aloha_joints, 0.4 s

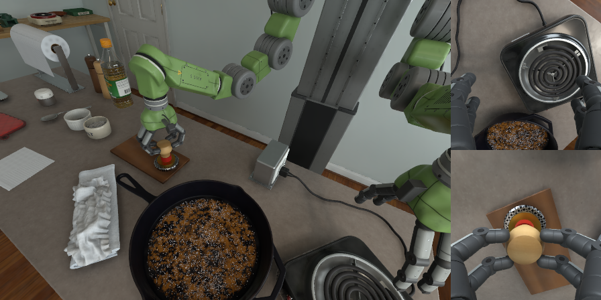R joints 19 13 40 63 113 156 115, 538 -350 79, 1 -1 -100, 94 -35 1, 33, tips 20 -25 128, 18 24 129, -18 21 129, -18 -23 129. L joints 2 11 80 25 111 159 -44, 566 217 191, 0 0 -100, 89 46 0, 126, tips 18 74 147, 18 -74 147, -18 -74 147, -18 74 147. Torso joints 787. Base. Camera 872 50 523, -66 -36 -67, -52 85 6
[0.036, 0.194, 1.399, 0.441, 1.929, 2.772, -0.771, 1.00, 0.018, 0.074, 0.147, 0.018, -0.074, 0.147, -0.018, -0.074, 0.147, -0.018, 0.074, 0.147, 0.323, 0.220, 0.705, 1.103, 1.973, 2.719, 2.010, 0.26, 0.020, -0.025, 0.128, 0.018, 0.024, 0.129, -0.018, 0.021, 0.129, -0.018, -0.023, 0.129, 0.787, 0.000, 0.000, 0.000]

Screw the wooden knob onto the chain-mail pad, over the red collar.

[0.033, 0.209, 1.388, 0.435, 1.928, 2.772, -0.767, 1.00, 0.018, 0.074, 0.147, 0.018, -0.074, 0.147, -0.018, -0.074, 0.147, -0.018, 0.074, 0.147, 0.326, 0.243, 0.601, 1.165, 2.002, 2.689, 2.201, 0.14, 0.019, -0.007, 0.121, 0.018, -0.004, 0.113, -0.018, -0.005, 0.113, -0.018, 0.005, 0.112, 0.786, 0.000, 0.000, 0.000]
